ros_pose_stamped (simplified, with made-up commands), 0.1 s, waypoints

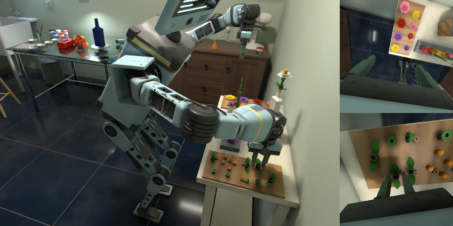R 569 -242 813, -1 -1 -100, -99 -13 1, 28. L 432 305 1079, 0 0 -100, -1 -100 0, 110. Base. Camera 429 -973 1479, -25 80 -55, 95 31 1
right_pose: {position: {x: 0.5692, y: -0.2423, z: 0.8135}, orientation: {x: 0.751, y: -0.660, z: 0.001, w: 0.005}}
right_gripper: {position: 0.0282}
left_pose: {position: {x: 0.4318, y: 0.3047, z: 1.0786}, orientation: {x: 1.000, y: -0.004, z: 0.001, w: 0.002}}
left_gripper: {position: 0.1100}
base: {forward: 0.0000, left: 0.0000, turn_left: 0.000}

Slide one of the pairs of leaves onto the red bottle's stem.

right_pose: {position: {x: 0.5694, y: -0.2423, z: 0.8108}, orientation: {x: 0.751, y: -0.660, z: 0.001, w: 0.005}}
left_pose: {position: {x: 0.4310, y: 0.3047, z: 1.0793}, orientation: {x: 1.000, y: 0.001, z: 0.000, w: 0.000}}
base: {forward: -0.0007, left: 0.0003, turn_left: 0.000}
